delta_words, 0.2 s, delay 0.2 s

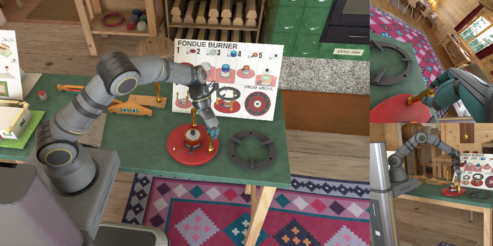R 70 826 693, 0 100 0, 41 0 -91, 8, tips 11 25 104, 14 52 105, 5 38 53. Base. Camera 936, -2 74 67, 100 3 0

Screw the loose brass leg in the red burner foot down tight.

R away 1 cw 39 close 8t507527489i505473487m500500500
